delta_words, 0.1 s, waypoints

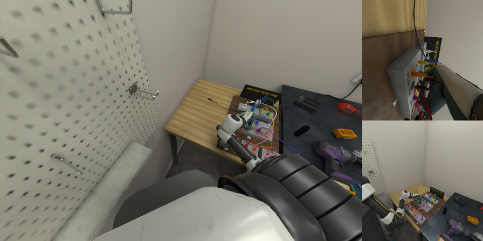R 413 594 401, 79 59 -18, 27 -7 96, 0, tips 16 36 106, 19 56 109, 7 45 63, -10 43 56, -22 42 51. Base. Head -22 53. Camera 666, 0 81 59, 100 0 0

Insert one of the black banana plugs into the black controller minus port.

R right 0 tipaway 0 open 1t505524483i506477481m500499501r500500500l500500500 B500500500 E501497
